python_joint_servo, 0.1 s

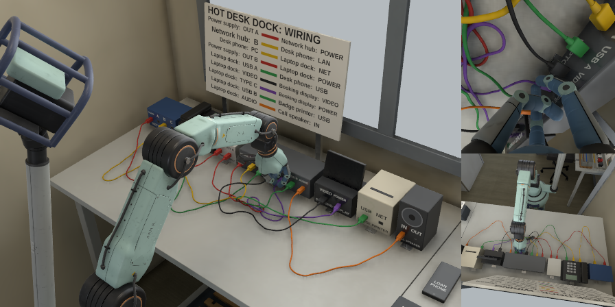R joints 0 21 79 0 50 0, 623 0 41, 27 0 -96, 96 1 27, 14, tips 0 28 102, 10 -2 146, -7 0 147. Torso joints 41. Base. Camera -504 -883 1179, 59 56 -58, 65 -76 -7
arm.servo_j([-0.002, 0.361, 1.387, -0.006, 0.879, -0.004])
arm.gripper.move(0.014)
arm.move_thumb(0.000, 0.028, 0.102)
arm.move_index(0.010, -0.002, 0.146)
arm.move_middle(-0.007, 0.000, 0.147)
torso.move(0.041)
base.move(0.000, 0.000, 0.000)

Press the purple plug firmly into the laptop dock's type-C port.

arm.servo_j([-0.001, 0.375, 1.367, -0.006, 0.875, -0.003])
arm.gripper.move(0.032)
arm.move_index(0.004, 0.018, 0.148)
arm.move_middle(-0.009, 0.023, 0.149)
